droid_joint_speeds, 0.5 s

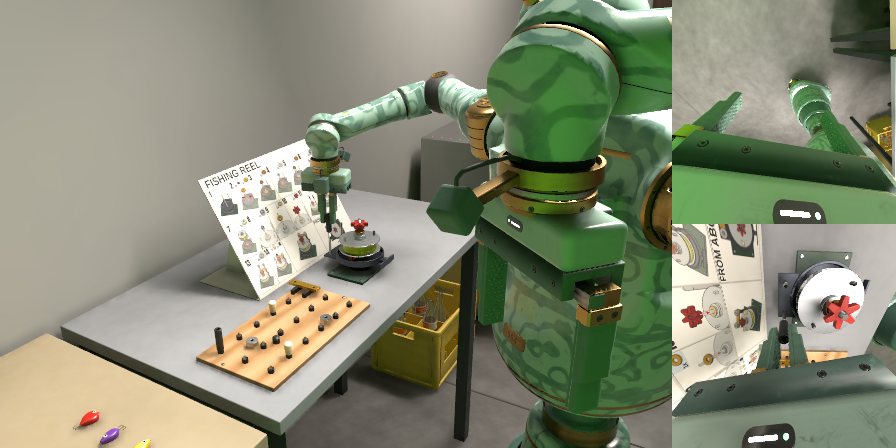R joints 82 104 -91 101 -116 90 96, 286 -596 133, -1 0 -100, -82 57 0, 13. L joints -3 132 18 105 164 -102 55, 390 372 401, 0 0 -100, 0 -100 0, 110. Torso joints 366. Base. Camera 639 707 670, -25 -89 -38, -96 29 -4

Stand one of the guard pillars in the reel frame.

[-0.05, -0.07, -0.17, -0.06, 0.08, -0.28, 0.11, 0.92, 0.00, 0.00, 0.00, 0.00, 0.00, 0.00, 0.00, 0.00, 0.000, 0.000, 0.000, 0.000]
